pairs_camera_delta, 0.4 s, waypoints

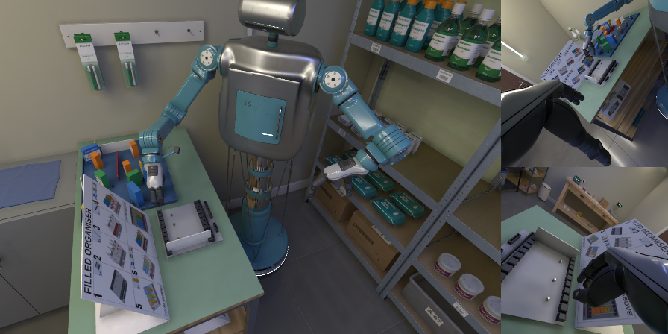R -329 120 1002, 0 83 55, 12 55 -83, 14, tips 15 32 125, 21 61 125, 4 61 125. L 236 78 805, -7 77 63, 100 1 10, 96, tips 15 12 123, 21 -106 124, 4 -106 125. Base. Camera 857, 6 -77 -63

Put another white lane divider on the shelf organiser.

R: position x=-136 y=-60 z=+49 rotation rx=-1.1 ry=+19.6 rz=+15.3 grip=+1 thumb thumb_x=+0 thumb_y=+0 thumb_z=+0 index index_x=+0 index_y=+0 index_z=+0 middle middle_x=+0 middle_y=+1 middle_z=+0 | L: rotation rx=+0.0 ry=+0.1 rz=-0.1 thumb thumb_x=+0 thumb_y=+0 thumb_z=+0 index index_x=+0 index_y=+0 index_z=+0 middle middle_x=+0 middle_y=+0 middle_z=+0 | base forward=+0 left=+0 turn_left=+0.0
